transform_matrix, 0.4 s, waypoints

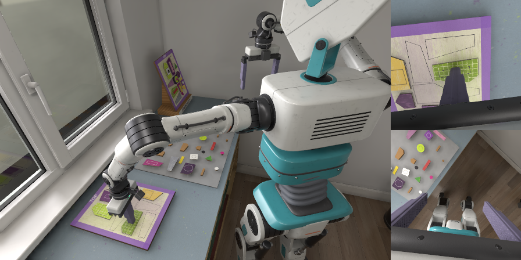R 370 38 1152, 0 0 -100, 0 -100 0, 128. L 67 656 790, 1 0 -100, -89 45 -1, 0. Base. Camera -491 485 1590, 80 -14 -59, -21 -98 -4
right matrix: 1.000 -0.001 0.001 0.370 -0.001 -1.000 0.004 0.038 0.001 -0.004 -1.000 1.152; gripper: 0.128
left matrix: -0.448 -0.894 0.006 0.067 -0.894 0.448 0.000 0.656 -0.002 -0.005 -1.000 0.790; gripper: 0.000
base: 0.000 0.000 0.000

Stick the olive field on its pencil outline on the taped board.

right matrix: 1.000 -0.001 0.001 0.370 -0.001 -1.000 0.002 0.040 0.001 -0.002 -1.000 1.151
left matrix: -0.445 -0.896 0.005 0.066 -0.896 0.445 -0.003 0.656 0.000 -0.005 -1.000 0.797
